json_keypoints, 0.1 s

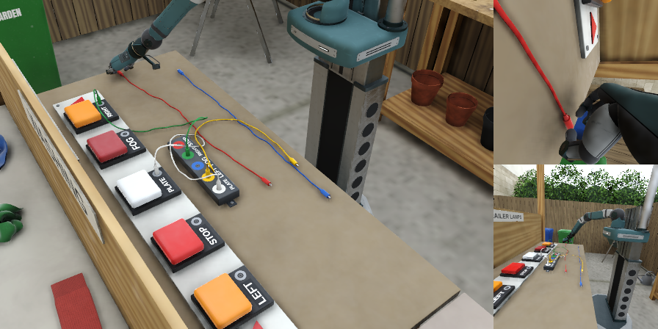R 545 -601 15, -11 -66 -74, 99 -12 -4, 14, tips 18 26 107, 17 68 108, 7 44 74. Base. Camera 1110 1033 1005, -43 -60 -67, -81 59 0
{"arm": {"points": [557.5, -521.3, 104.3, 527.7, -598.8, 16.0, 561.9, -602.9, 14.8], "thumb": [17.7, 26.1, 106.7], "index": [17.2, 67.6, 107.7], "middle": [6.6, 43.5, 74.5]}, "base": [0.0, 0.0, 0.000]}

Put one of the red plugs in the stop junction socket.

{"arm": {"points": [557.4, -521.2, 95.1, 527.5, -598.9, 6.9, 562.2, -603.0, 5.7], "thumb": [17.6, 26.0, 106.7], "index": [16.8, 68.3, 107.5], "middle": [6.6, 43.6, 74.6]}}
